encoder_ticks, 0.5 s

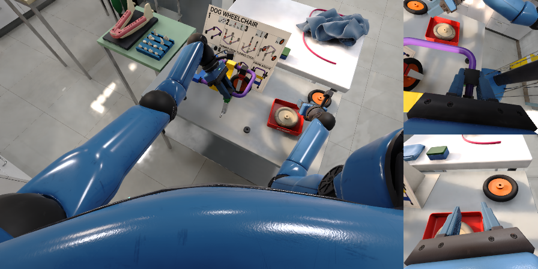R joints 43 7 88 26 -48 146, 539 -549 80, 75 -26 -61, -33 -94 0, 46. L joints -24 54 34 45 -102 88, 549 -162 198, -49 -54 -69, -82 56 14, 30. Torso joints 778. Base. Camera 91 -6 821, 41 -4 -91, -9 -100 0
2542,2127,3047,2346,1504,3713,46,1774,2662,2439,2557,890,3044,30,778,0,0,2048

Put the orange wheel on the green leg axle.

2586,2352,2708,2405,1641,3651,49,1774,2658,2451,2554,888,3047,0,778,0,0,2048
